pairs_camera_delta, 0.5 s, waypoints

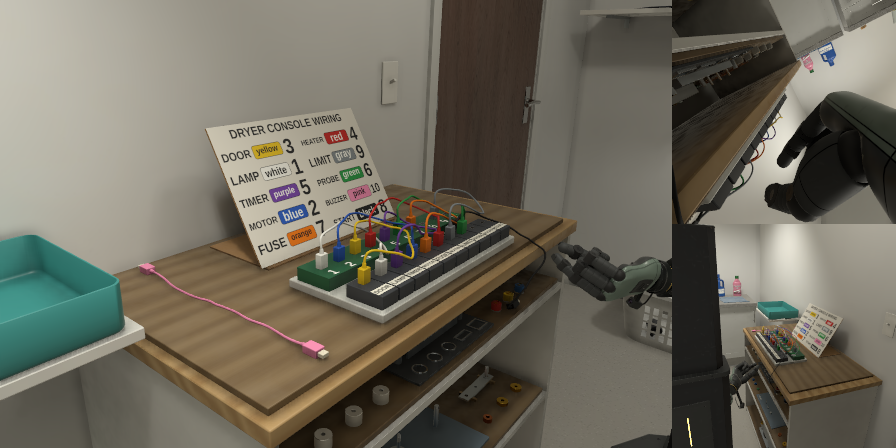R 438 59 1054, -80 -53 30, -54 40 -74, 11, tips 19 35 149, 21 78 150, 8 52 90, -13 48 80. Base. Camera 1267, 0 -95 -32

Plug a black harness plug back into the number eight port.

position x=+17 y=+26 z=+31 rotation rx=-34.1 ry=-1.0 rz=+0.1 grip=-1 thumb thumb_x=+0 thumb_y=+0 thumb_z=+0 index index_x=-1 index_y=+0 index_z=+0 middle middle_x=+0 middle_y=+0 middle_z=+0 ring ring_x=+0 ring_y=+0 ring_z=+0 | base forward=+0 left=+0 turn_left=+0.0
